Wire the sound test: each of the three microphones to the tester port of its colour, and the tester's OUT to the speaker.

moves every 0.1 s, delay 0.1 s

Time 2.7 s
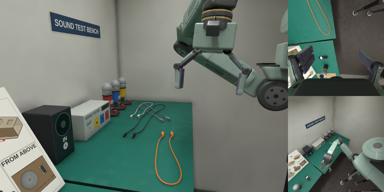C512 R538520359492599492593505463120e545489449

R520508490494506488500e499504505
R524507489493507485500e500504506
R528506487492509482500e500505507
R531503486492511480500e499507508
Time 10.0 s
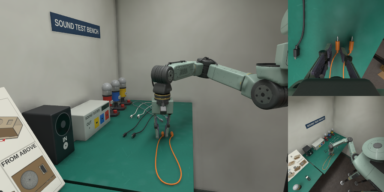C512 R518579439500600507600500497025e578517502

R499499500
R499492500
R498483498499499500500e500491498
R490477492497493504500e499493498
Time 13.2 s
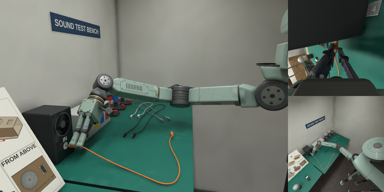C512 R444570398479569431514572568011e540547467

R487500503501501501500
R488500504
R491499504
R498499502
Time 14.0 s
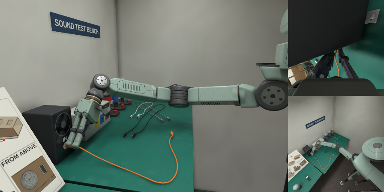C512 R442570399478569432514572568011e540547467

R503499501500500499514
R503498501
R502498502
R501499501
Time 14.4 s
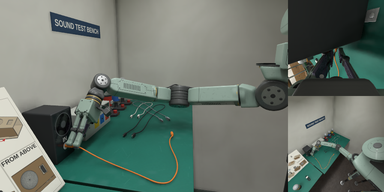C512 R443570399478570432514572568021e540547467

R503497503
R507493505
R515489507502504498500e511495518
R524486509504510494500e516490526
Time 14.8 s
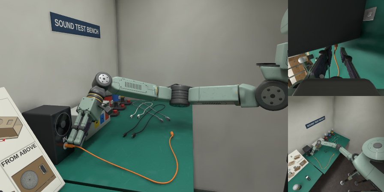C512 R445568401478570432515571568025e543546471

R534485512506516490500e522485532
R541488514507521488500e524480533
R548493518507522488500e530480535
R553497522507521487500e531481532
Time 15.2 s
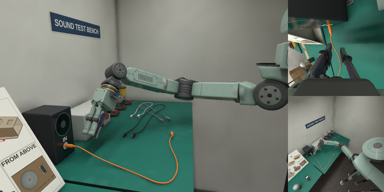C512 R461562406472579446543561567025e554539486

R555500525508522486500e532479529
R555502526509523486500e532475525
R556501527509524485500e531471521
R555501526508523485500
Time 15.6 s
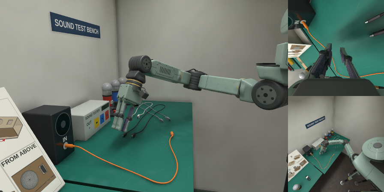C512 R485562417473590466574542552025e568528498

R555503526508523485500
R555507525509523485500
R552510524509523486500e525478509
R549512522508523486500e523479507
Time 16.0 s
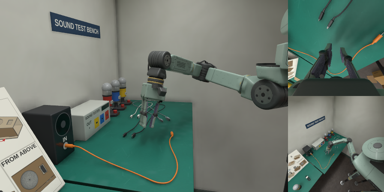C512 R509564429484598486595519526025e580519504

R545515521507522487500e520485505
R540517519507519488500e517489504
R524511511504511492500
R508504504502504496500
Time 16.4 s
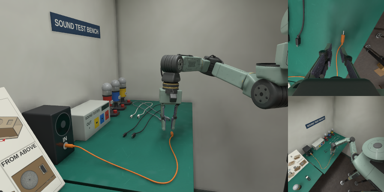C512 R527571437498600499600502497025e588514506

hold
hold
R500508502500499500500
R500516503500498500500
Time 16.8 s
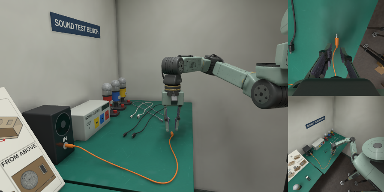C512 R528571438500600500600500496025e588515506

R500516502
R499512501
R500509500
R500507500
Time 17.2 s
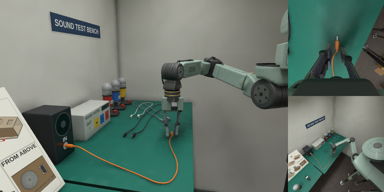C512 R528578439500600500600500497025e587518506

R500504500
hold
hold
R499501500500500500475
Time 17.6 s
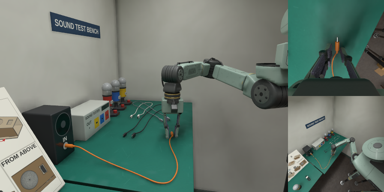C512 R528579439500600500600500497025e587518507

hold
R498501500
R499499500
R499491500
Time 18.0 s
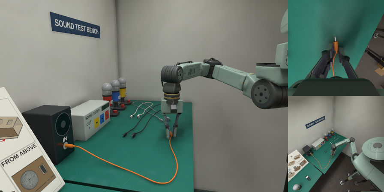C512 R527579439500600500600500497011e587518506

R497482500500498500500
R487477498500490500500
R476475497500482500500
R468476496500475500500e475495488
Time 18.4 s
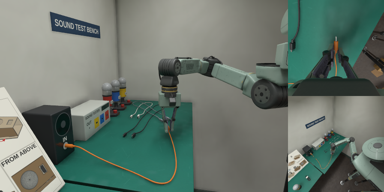C512 R522570438500600500599500512010e583516504

R463479496500472500500e472496486
R460484496500471500500e470499484
R458489496500471500500e469502482
R453494495500470500500e467504479
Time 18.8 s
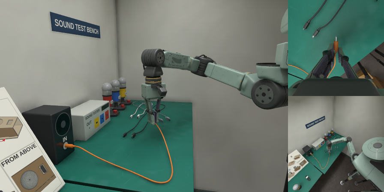C512 R504562436501600499585499553010e569515497

R450499495500471501500e466505476
R448503495500471501500e467506474
R447507495500471501500e467507471
R448509495500470501500e469508469
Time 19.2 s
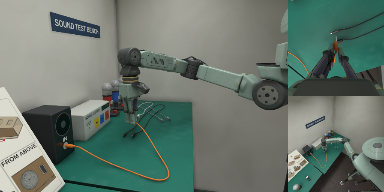C512 R482563434502600499554499584010e554518484

R450509496500471501500e471507467
R457509499500479502500e475506470
R463509501500486502500e481505474
R469510504e486504478
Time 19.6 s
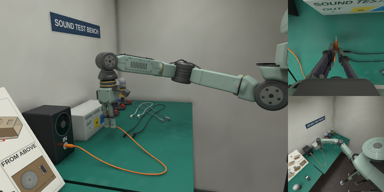C512 R463567433502600499522500597010e542521470

R475510505
R485507504501500501500
hold
hold
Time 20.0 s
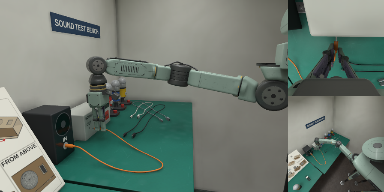C512 R456569434502600500521500598010e539522464

hold
R496500501
R493500502
R492500502
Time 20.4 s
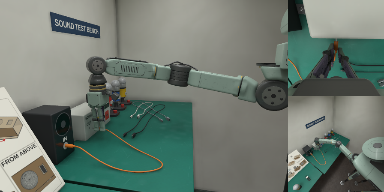C512 R454569434502600500521500598010e538522463

R493500502
R491500502
R488500503
R487500503500500501500
